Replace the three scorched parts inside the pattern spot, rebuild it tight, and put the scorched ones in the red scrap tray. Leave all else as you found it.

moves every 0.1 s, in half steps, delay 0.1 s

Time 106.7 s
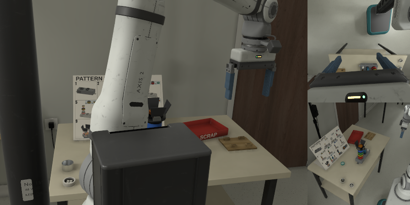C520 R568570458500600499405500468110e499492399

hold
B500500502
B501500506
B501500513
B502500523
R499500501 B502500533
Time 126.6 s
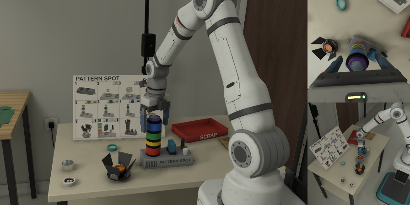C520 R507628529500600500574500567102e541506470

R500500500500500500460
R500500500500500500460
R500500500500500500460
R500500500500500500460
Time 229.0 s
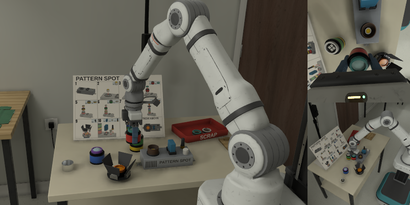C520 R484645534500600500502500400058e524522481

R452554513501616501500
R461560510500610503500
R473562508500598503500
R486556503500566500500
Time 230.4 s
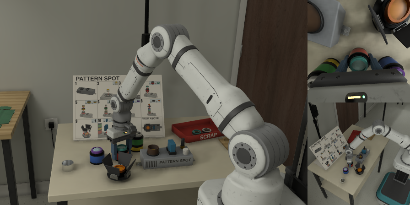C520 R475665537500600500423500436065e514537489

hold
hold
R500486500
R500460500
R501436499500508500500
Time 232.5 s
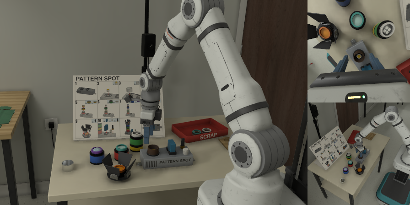C520 R504641530500600500539500592066e536513477

R514548494500568500500
R504554498500538500500
R500550500
R500534500
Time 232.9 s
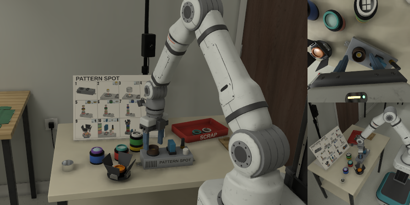C520 R506650529500600500574500567066e534517482

hold
hold
hold
R500500500
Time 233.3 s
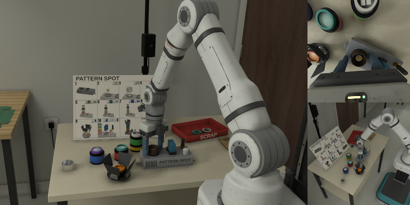C520 R506653529500600500574500568066e533518483

R500500500500500500475
hold
hold
hold
hold
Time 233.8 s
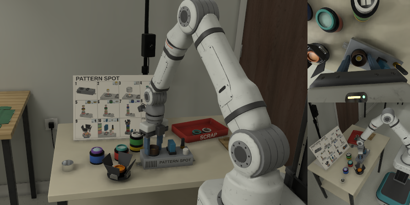C520 R506654529500600500574500567044e533518483

hold
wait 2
R500478500
R501454501500498500500
R507436510500486500500
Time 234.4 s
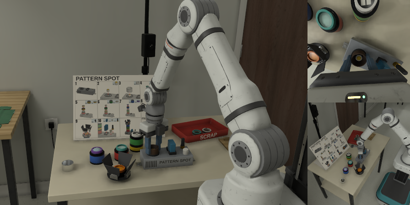C520 R506651529500600500574500568043e535516481

R515434522500472500500
R530438547500462500500
R547448570500456500500
R559464586500454500500
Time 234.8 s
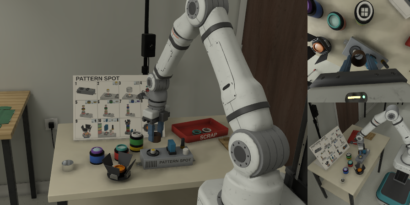C520 R510638535500600500558500581043e541512479

R562478595500456500500
R563488596501458499500
R565496597501458499500
R565504597501458499500
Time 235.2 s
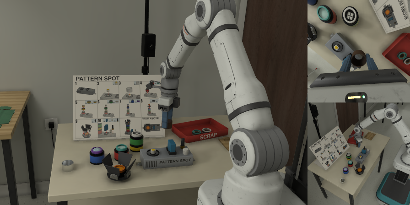C520 R523634555500600500531500595043e547517488

R563510596500458500500
R562516595500456500500
R562522595501452499500
R560530593501450499500
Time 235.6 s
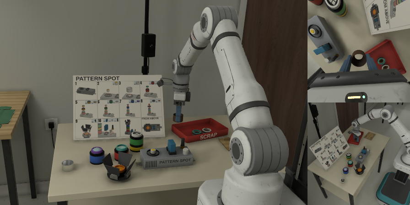C520 R536636574499600499500501600043e553528500

R557538585501448499500
R543548565501448499500
R528554543501454499500
R513548521500470500500
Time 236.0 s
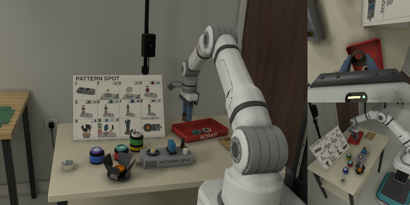C520 R546646591500600499461501592043e557543511

R504538507
R500520500
hold
hold
